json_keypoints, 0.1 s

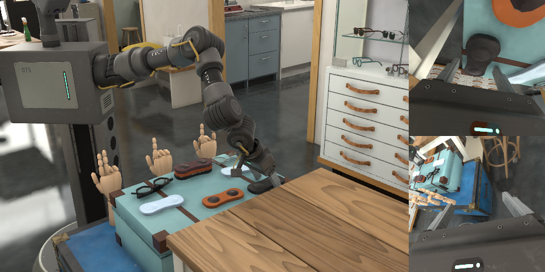R 497 -69 311, 25 74 -62, 83 -49 -25, 110. L 319 774 192, -33 34 -88, -71 -70 0, 76. Camera 1413 793 789, -91 -17 -38, -16 99 -5
{"right": {"points": [466.4, -158.5, 385.2, 442.3, -37.3, 327.3, 550.8, -101.0, 294.7]}, "left": {"points": [359.0, 732.9, 297.2, 284.9, 739.8, 191.5, 353.0, 807.4, 191.7]}}

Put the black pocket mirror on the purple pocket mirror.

{"right": {"points": [466.3, -158.7, 385.3, 442.2, -37.5, 327.4, 550.7, -101.2, 294.8]}, "left": {"points": [359.1, 733.0, 296.9, 299.2, 754.0, 191.3, 338.9, 793.4, 191.5]}}
